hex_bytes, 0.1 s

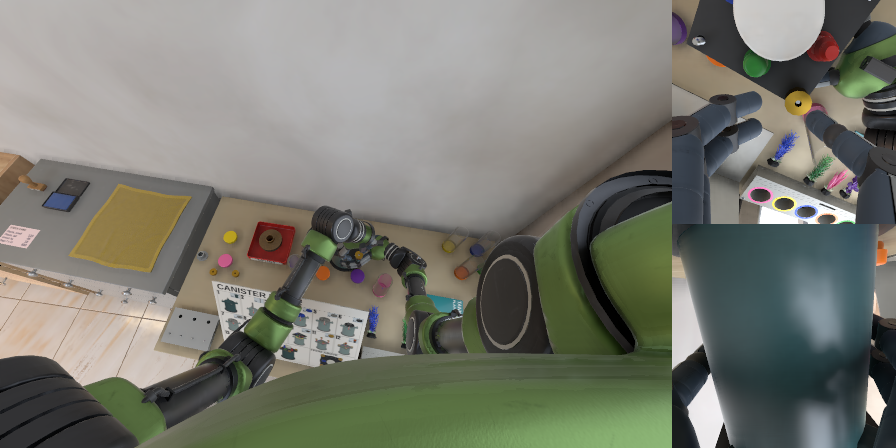R 35 911 376, -98 19 9, -9 -1 -100, 99, tips 0 -55 145, 12 61 146, -12 61 146. L 60 789 310, 0 100 0, 97 0 26, 34, tips 0 26 145, 12 -25 147, -12 -24 146. Base. Head -14 63. Camera 985, 0 89 46, 100 0 0

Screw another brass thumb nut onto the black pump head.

80080080080080080055280080080080080080080080080083C6F08077EC7FE7C9BAE800800800800800800800800800800800800800800
